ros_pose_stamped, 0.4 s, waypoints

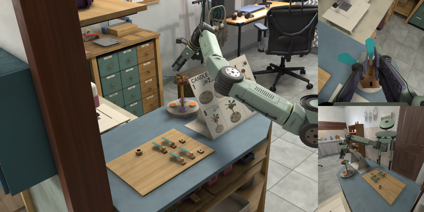R 859 -384 248, 62 -5 -78, -4 -100 2, 13. Base. Camera 396 1174 883, 31 -83 -46, -95 -31 -7
pose: {position: {x: 0.8588, y: -0.3839, z: 0.2482}, orientation: {x: 0.943, y: -0.017, z: 0.332, w: 0.019}}
gripper: {position: 0.0130}
base: {forward: 0.0000, left: 0.0000, turn_left: 0.000}

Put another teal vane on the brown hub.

pose: {position: {x: 0.8908, y: -0.3186, z: 0.2762}, orientation: {x: 0.942, y: -0.059, z: 0.329, w: 0.029}}
gripper: {position: 0.0200}
base: {forward: 0.0001, left: 0.0000, turn_left: 0.000}
